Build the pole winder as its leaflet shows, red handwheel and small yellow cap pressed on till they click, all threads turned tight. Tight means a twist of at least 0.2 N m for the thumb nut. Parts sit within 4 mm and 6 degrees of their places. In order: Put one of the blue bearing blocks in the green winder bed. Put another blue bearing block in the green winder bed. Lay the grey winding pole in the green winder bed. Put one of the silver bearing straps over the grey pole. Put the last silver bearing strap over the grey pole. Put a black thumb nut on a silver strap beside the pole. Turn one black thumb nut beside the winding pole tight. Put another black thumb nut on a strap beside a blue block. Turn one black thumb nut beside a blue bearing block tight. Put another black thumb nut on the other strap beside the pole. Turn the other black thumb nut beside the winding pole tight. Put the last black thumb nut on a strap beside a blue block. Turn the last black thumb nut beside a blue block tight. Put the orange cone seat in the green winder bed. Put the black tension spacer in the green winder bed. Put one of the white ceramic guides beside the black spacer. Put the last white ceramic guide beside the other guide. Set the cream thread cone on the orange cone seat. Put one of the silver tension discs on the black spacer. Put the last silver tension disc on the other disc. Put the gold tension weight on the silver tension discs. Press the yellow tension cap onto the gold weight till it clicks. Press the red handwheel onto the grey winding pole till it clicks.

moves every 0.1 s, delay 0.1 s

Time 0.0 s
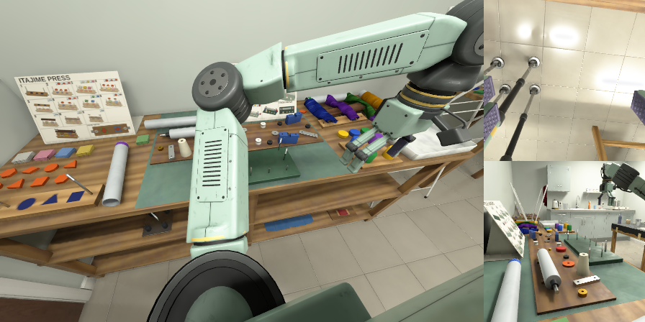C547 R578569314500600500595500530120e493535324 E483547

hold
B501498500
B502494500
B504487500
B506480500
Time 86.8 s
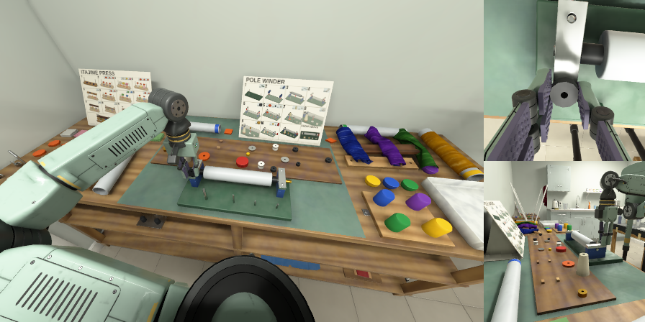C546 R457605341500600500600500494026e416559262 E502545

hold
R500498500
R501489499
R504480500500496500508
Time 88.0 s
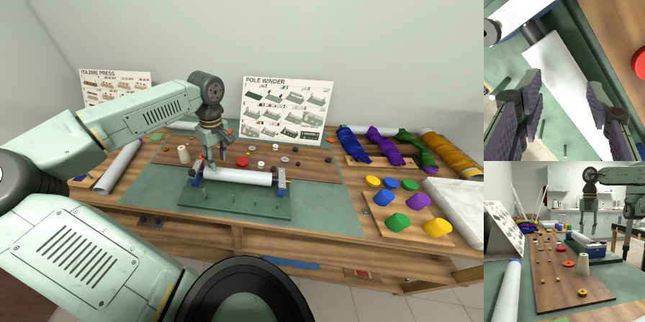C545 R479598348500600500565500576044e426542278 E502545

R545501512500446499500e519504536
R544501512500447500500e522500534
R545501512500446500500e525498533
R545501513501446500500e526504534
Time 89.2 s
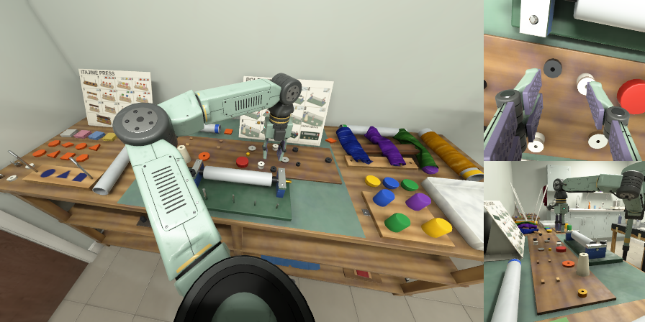C546 R532605362499600499401499487044e455547316 E502545

R506525501501462499500
R502520500500473500500
R500510500500487500500
R500504500
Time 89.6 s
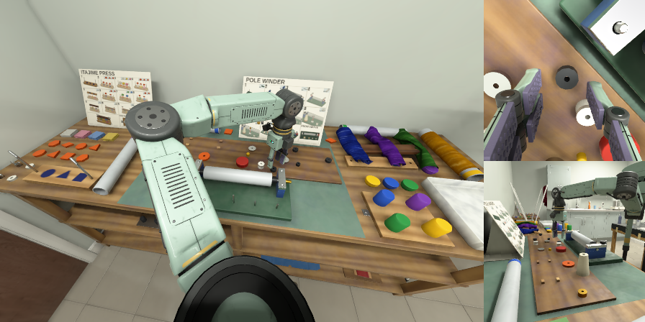C546 R536616363500600500423500437044e458547317 E502545

hold
R500500500500500500500
hold
R500501500
R499507499
R499514499
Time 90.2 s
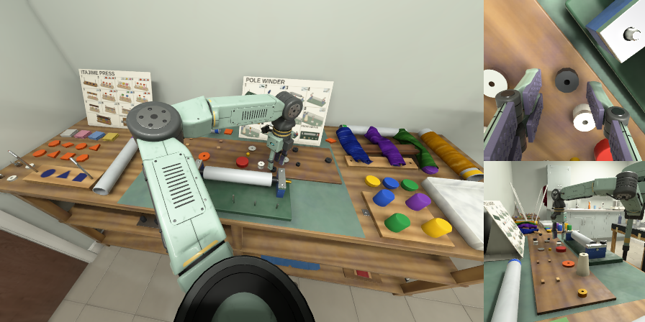C546 R536617363500600500425500434044e458547318 E502545

R499517499
R500514499
R500509499
R500503500
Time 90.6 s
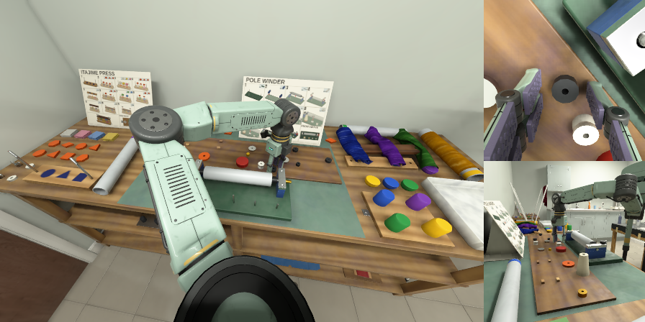C546 R535623363500600500425500434044e458550318 E502545

hold
hold
R500500500500500500460
R500500500500500500460
R500500500500500500460
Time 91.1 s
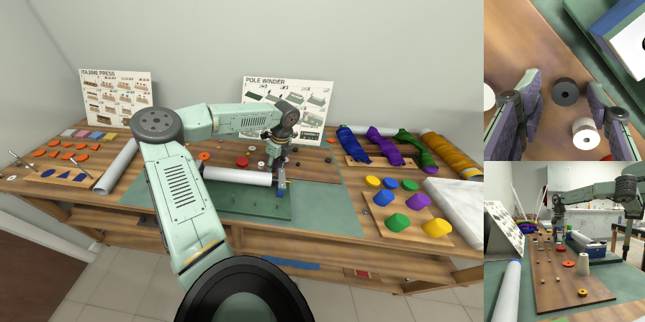C546 R535624363500600500425500434044e458550318 E502545

R500500500500500500462
hold
hold
hold
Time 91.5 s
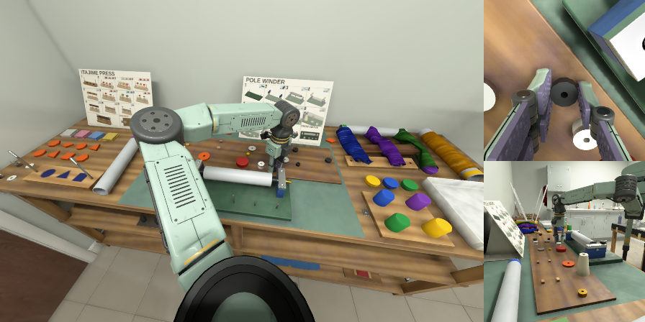C546 R535624363500600500425500434025e458550318 E502545

hold
R499495500
R498486500
R489479499500494500500
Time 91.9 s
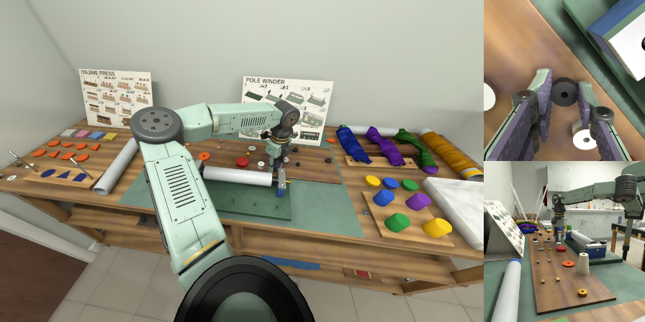C546 R535623363500600500425500434024e458550318 E502545

R476479498500485500500e481492484
R464482497500478499500e472503481
R457484497500475500500e469504478
R456485498499474500500
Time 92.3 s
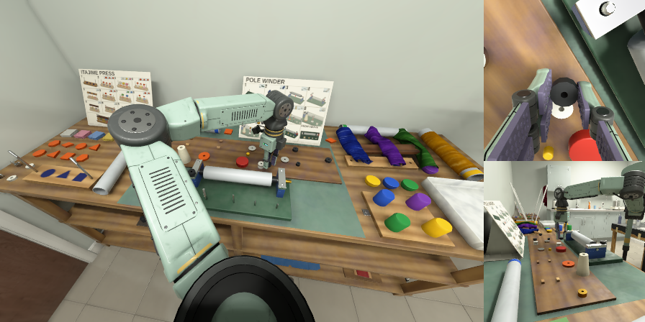C546 R528615362500600501435500424024e450548312 E502545

R456486497499474500500e475499476
R456485497500473500500e474506476
R455485497500473501500
R455485497499473501500
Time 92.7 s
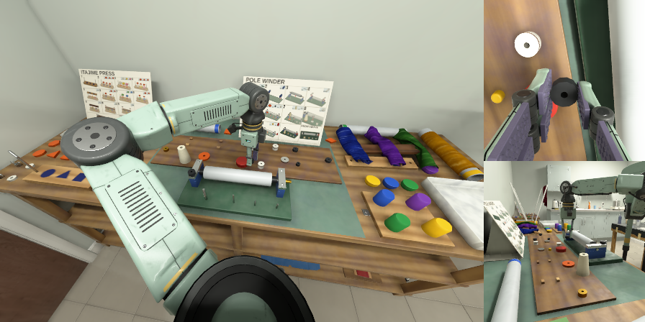C546 R508608361501600501472501404024e439548302 E502545

R456485497499474500500
R455485497500474500500
R454484497500473500500
R455485497500473500500
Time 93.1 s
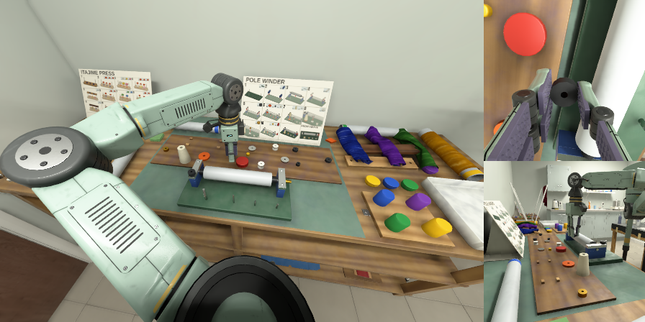C546 R489602360500600500511500401024e431545290 E502545

R455485497499473500500
R457485497499475500500e492493478
R459486497500476501500e494494480
R465488497500479501500
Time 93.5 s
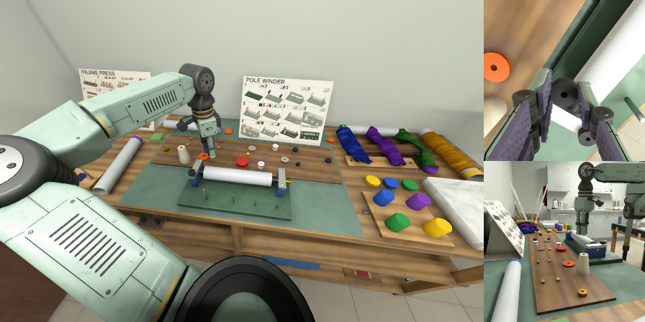C546 R471596358501600500547500412024e427541279 E502545

R474492498500485501500
R484495499500491500500
R494498500
hold
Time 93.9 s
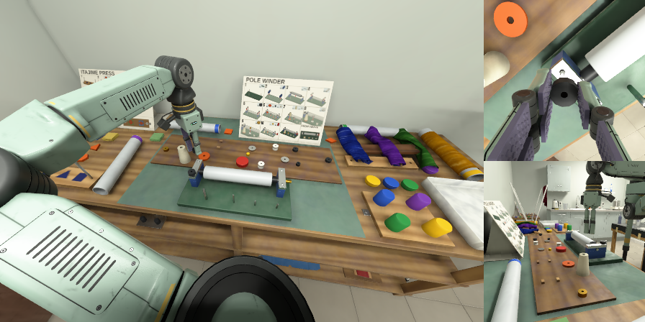C546 R460592357500600500566500425024e426539274 E502545

hold
hold
R500508500500495500500
R500517500500490500500
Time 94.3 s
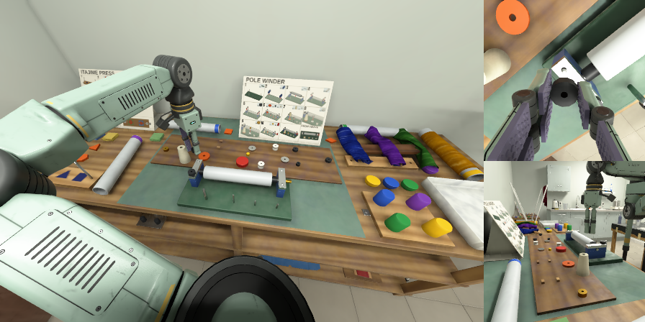C546 R459591357500600500566500425024e426539273 E502545

R500523501500489500500
R500522501500491500500
R500517500500495500500
R500512500
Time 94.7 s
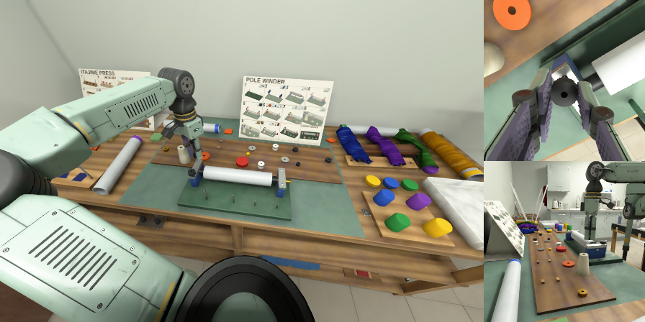C546 R459599358500600500576500435024e425540274 E502545

R500509500
R500508500
hold
R500503500
